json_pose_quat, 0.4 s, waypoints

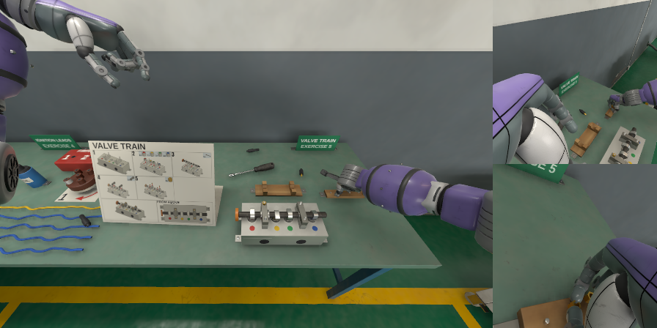R 555 -396 12, 3 -4 -100, 73 -69 5, 0, tips 18 35 106, 20 55 108, 7 44 66, -10 41 58. L 462 224 488, -41 -49 -77, -77 64 0, 25, tips 15 -19 125, 15 -75 125, 6 -43 74, -10 -40 66. Base. Head 0 42. Camera 117 0 576, 74 0 -67, 0 -100 0
{"right": {"position": [0.555, -0.396, 0.012], "rotation": [0.023, 0.918, 0.396, 0.008], "gripper": 0.000, "thumb": [0.018, 0.035, 0.106], "index": [0.020, 0.055, 0.108], "middle": [0.007, 0.044, 0.066], "ring": [-0.010, 0.041, 0.058]}, "left": {"position": [0.462, 0.224, 0.488], "rotation": [0.304, 0.400, -0.853, 0.142], "gripper": 0.025, "thumb": [0.015, -0.019, 0.125], "index": [0.015, -0.075, 0.125], "middle": [0.006, -0.043, 0.074], "ring": [-0.010, -0.040, 0.066]}, "base": [0.000, 0.000, 0.000], "head": [-0.001, 0.739]}

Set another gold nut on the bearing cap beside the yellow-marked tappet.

{"right": {"position": [0.544, -0.376, 0.055], "rotation": [0.023, 0.888, 0.459, 0.010], "thumb": [0.019, 0.043, 0.103], "index": [0.020, 0.048, 0.103], "middle": [0.007, 0.044, 0.064], "ring": [-0.010, 0.042, 0.056]}, "left": {"position": [0.461, 0.224, 0.488], "middle": [0.006, -0.043, 0.075]}, "head": [-0.002, 0.738]}
